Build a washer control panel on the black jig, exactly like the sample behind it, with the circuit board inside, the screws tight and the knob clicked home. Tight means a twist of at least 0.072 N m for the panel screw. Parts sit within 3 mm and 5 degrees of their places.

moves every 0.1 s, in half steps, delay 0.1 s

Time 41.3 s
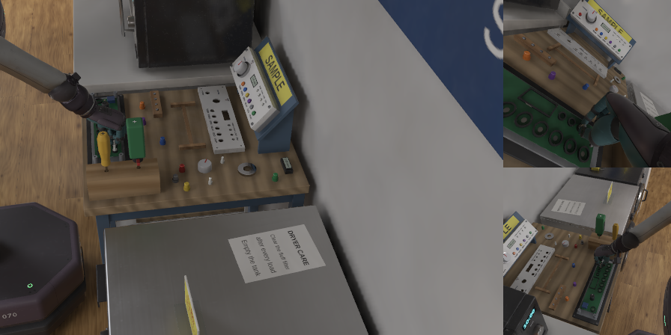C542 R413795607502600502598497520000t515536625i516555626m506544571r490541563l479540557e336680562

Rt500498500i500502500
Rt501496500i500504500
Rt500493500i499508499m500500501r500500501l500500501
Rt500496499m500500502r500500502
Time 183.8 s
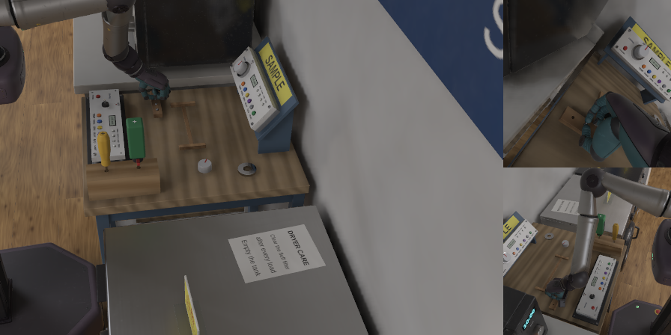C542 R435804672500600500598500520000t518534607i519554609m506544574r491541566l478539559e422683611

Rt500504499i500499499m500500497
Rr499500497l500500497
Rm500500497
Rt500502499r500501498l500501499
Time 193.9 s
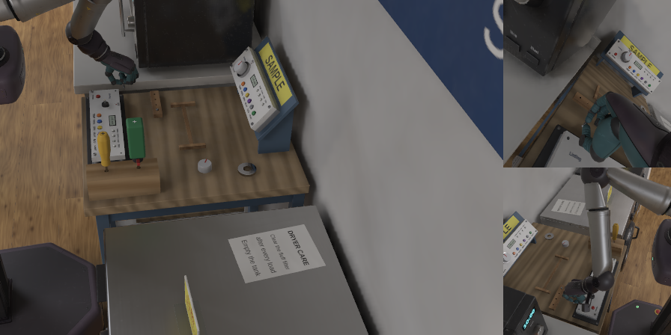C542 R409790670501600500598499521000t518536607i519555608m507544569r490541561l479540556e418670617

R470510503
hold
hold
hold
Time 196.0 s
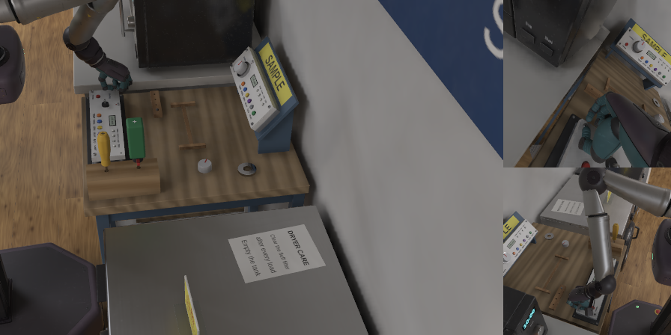C542 R404796671492600504598507521005t517531606i518558608m507544569r490541561l479540556e419676618

Rt501501500m500499503l500499503
Rm500499503
Ri500501500m500500502r500500502l500499502
Rm499500502r500499503
Rr500500502
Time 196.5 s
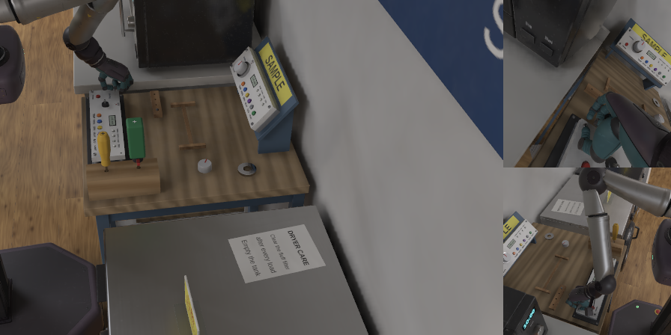C542 R404796671492600504598507521006t517532606i518562608m507543572r490541563l478539558e419676618

Rm500500502r500500502
Rr500500501
hold
R499492497
R503480495
R522472488498500499500i500499500
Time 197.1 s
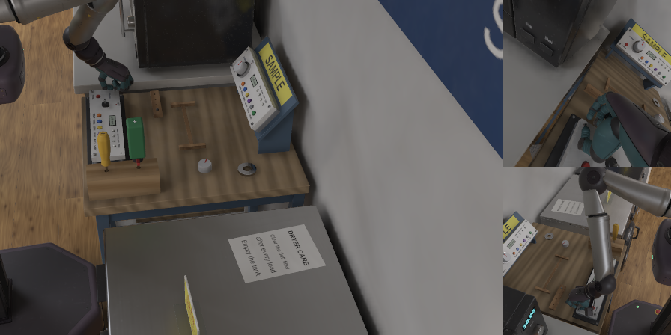C542 R404796671492600504598507521006t517532606i518563608m507543574r490540566l478539559e419676618

R552474476498500496500e504470460
R583486465499500494500
R607502453498500492500
R619514449498500492500
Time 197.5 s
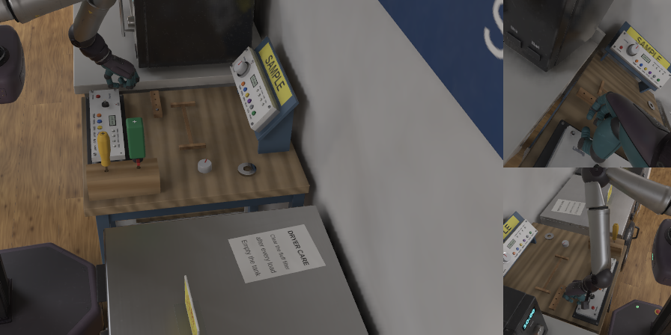C542 R412792668493600503598506520006t517532606i518562608m507543574r490540566l478539559e420671612

R620526450496500491500
R603534456497500493500e513520461
R578538466497500493500
R548532476
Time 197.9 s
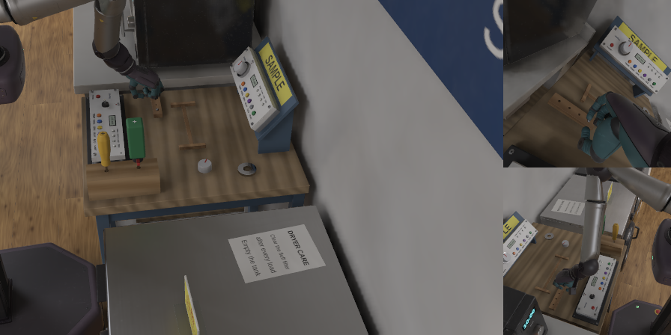C542 R432796660498600501598502521006t517532606i518562608m507543574r490540566l478539559e421671604

R522520488
hold
hold
hold
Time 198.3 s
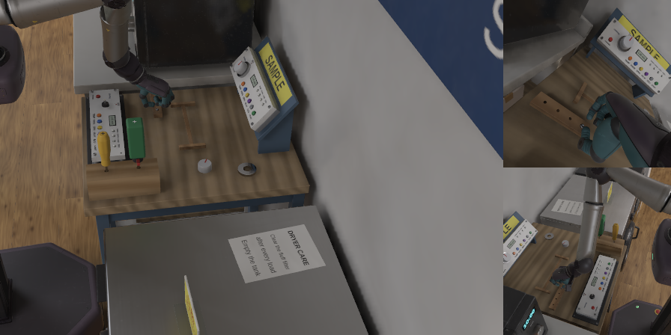C542 R438801657500600500598500521006t517532606i518562608m507543574r490540566l478539559e423675602

R498504499
R498510499
R500516500
R500516500
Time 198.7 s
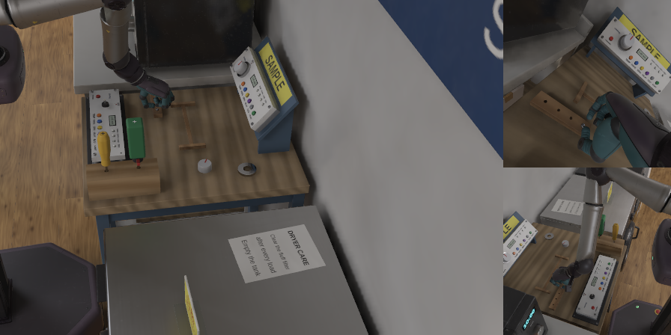C542 R438802657500600500598500520006t517532606i518562608m507543574r490540566l478539559e423676602

hold
R498504499
hold
hold
hold
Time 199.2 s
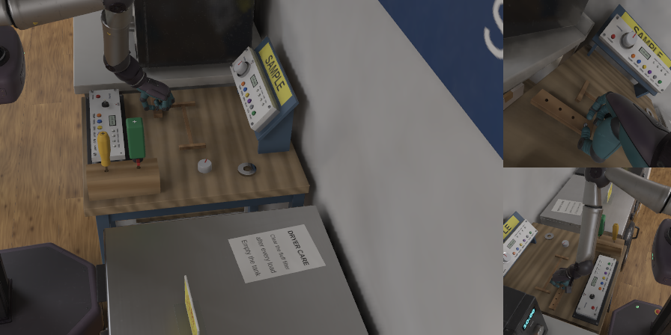C542 R438804657500600500598500520006t517532606i518562608m507543574r490540566l478539559e423678603

R498500499
Rt500505500i501495500
hold
R499500497i500495500
Ri500495500
Rt500496500i500495500
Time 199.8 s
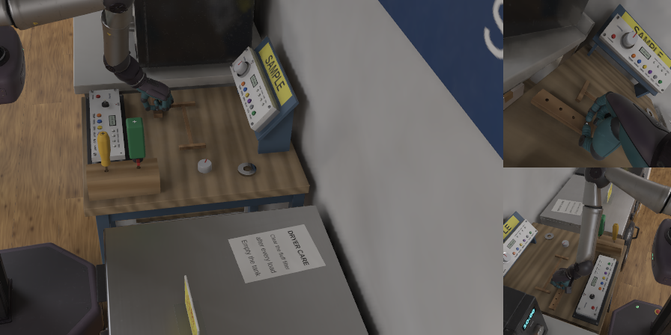C542 R438804657500600500598500520000t518536606i518557608m507543574r490540566l478539559e423678603

Rt500496500i501495500
Rt500500499i500499498m500500499r500500499l501500500
Rt500503499i500499498m500500497r500500497l501500498
R497500498i500499499
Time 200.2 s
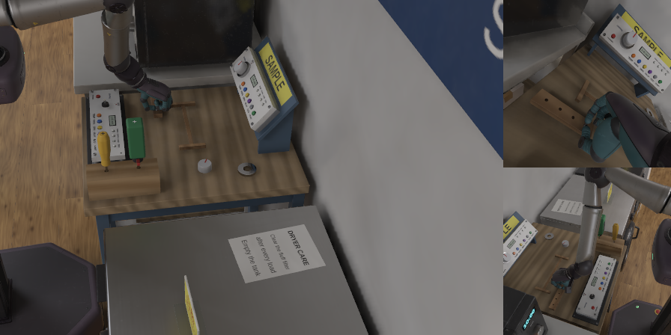C542 R438804657500600500598500520000t517534606i519553607m507543574r490540566l479539559e423678603

Rm500500497r500500497l500500498
Rm500500497r500501498l500501498
R498502499r500501498
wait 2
R498500499
hold
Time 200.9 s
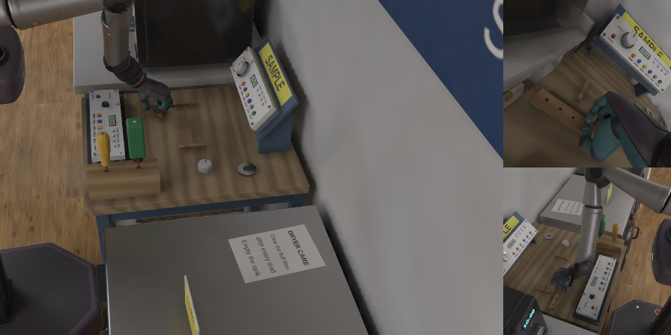C542 R438804657500600500598500520000t517535606i519554608m507543569r490541562l479540556e423678603

hold
R498486499
R496472495
R494460480
R487458457
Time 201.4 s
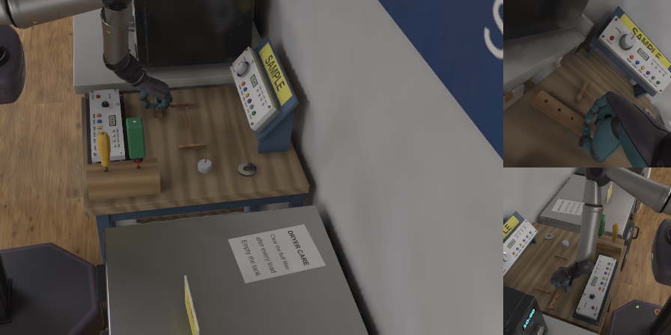C542 R438802657500600500598500521000t517535606i519554608m507543569r490541562l479540556e423676603

R478460425
R472464398e492460422
R466468380i500497499e489464404
R464472372e484468396
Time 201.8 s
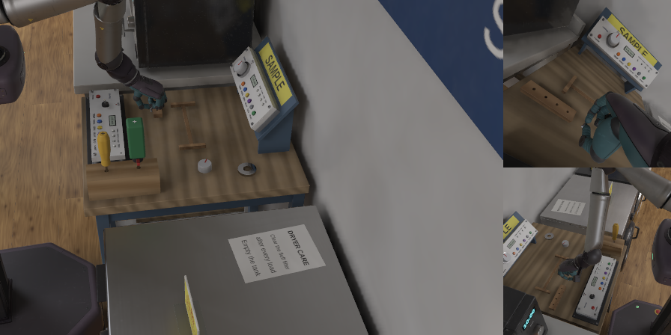C542 R435795644500600500598500521000t517535606i519554608m507543569r490541562l479540556e421669595

R462476371e479470393
R461478370
R461482370
R461486370
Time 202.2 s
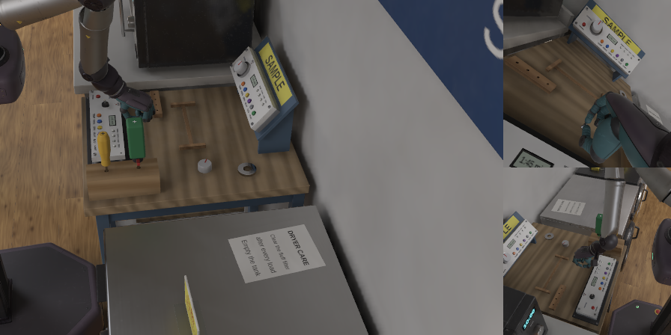C542 R428791622500600500598500520000t517535606i519553608m507543569r490541562l479540556e418663576

R461492373
R462496380e448490390
R468504403
R478512430
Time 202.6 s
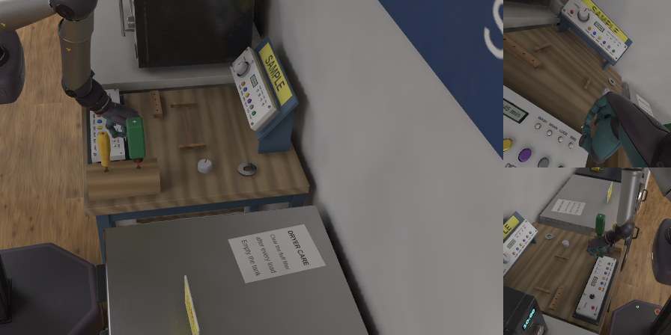C542 R422790600500600500598500520000t517535606i519553608m507543569r490541562l479540556e411659557

R486512461
R494506482
hold
R498500499
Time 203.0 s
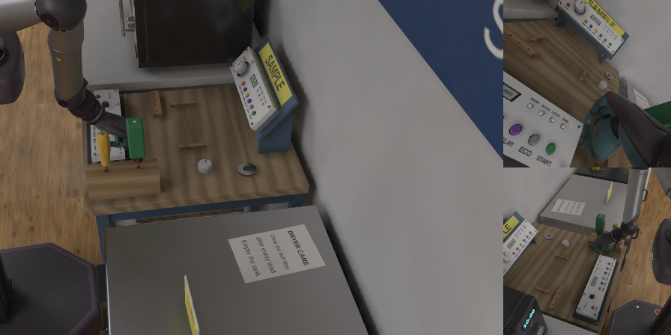C542 R420791594500600500598500521000t517535606i519553608m507543569r490541562l479540556e406661548

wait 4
R498500503
hold
hold
hold
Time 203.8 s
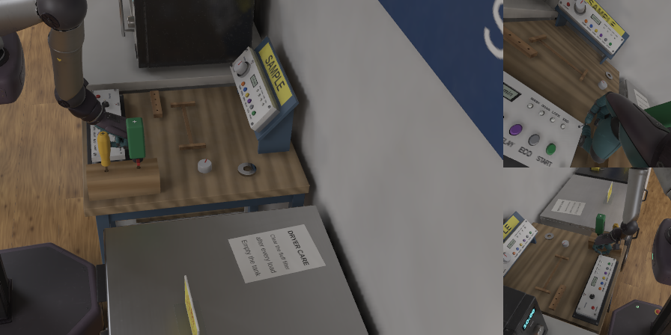C542 R420791594500600500598500520000t517535606i519553608m507543569r490541562l479540556e407661549

R497502501501500498500
R499506502
R500510500503500499500
R500512500
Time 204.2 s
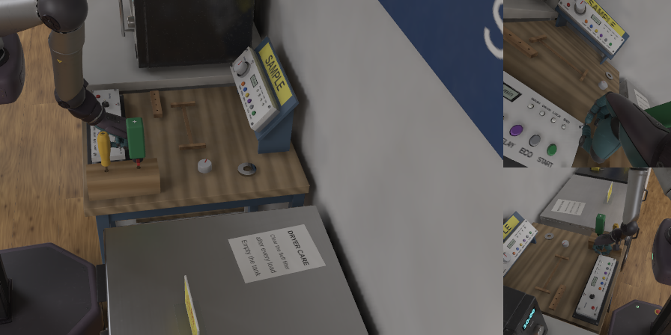C542 R420792594500600501598500520000t517535606i519553608m507543569r490541562l479540556e407662548

R498512499501500498500
R497512501
R497512501
R497512501t500501500
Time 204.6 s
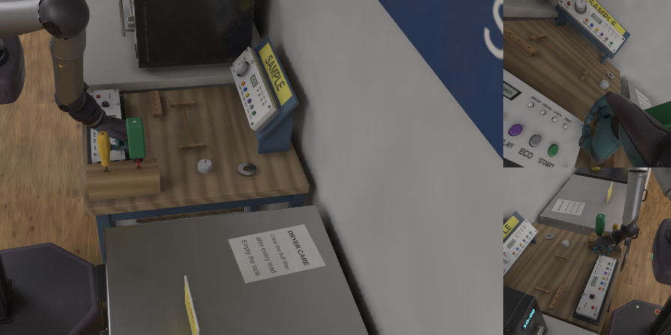C542 R420794594501600501598499520000t517535606i519553608m507543569r490541562l479540556e408665547

R498508499i500499499
Rt500499500i500501500
Rt500496501i499504500
Rt500494501i499506500
